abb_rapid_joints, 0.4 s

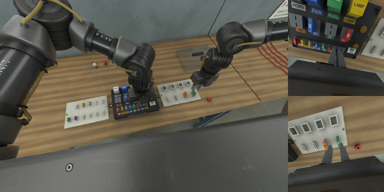R joints 103 52 -122 127 -68 -6 -23, 403 -345 80, 0 0 -100, 7 -100 0, 23. L joints 97 -10 -111 108 -67 0 31, 366 -39 70, 0 0 -100, 7 -100 0, 4. Torso joints 747. Base. Camera 114 -10 604, 47 -8 -88, -16 -99 0
T_ROB_R: MoveAbsJ [103.5,52.4,-122.0,126.7,-67.9,-5.8,-22.9], vmax, fine, tool0;
T_ROB_R: g_MoveTo 22.7;
T_ROB_L: MoveAbsJ [97.5,-10.4,-111.1,108.1,-66.6,0.5,31.2], vmax, fine, tool0;
T_ROB_L: g_MoveTo 4.1;
Set_torso [746.7];
Set_base [0.0,0.0,0.0];

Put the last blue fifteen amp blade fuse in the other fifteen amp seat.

T_ROB_R: MoveAbsJ [102.8,53.3,-124.2,125.5,-66.0,-7.3,-25.4], vmax, fine, tool0;
T_ROB_L: MoveAbsJ [97.7,-10.4,-110.9,108.3,-66.7,0.6,31.3], vmax, fine, tool0;
T_ROB_L: g_MoveTo 0.1;
Set_torso [745.4];
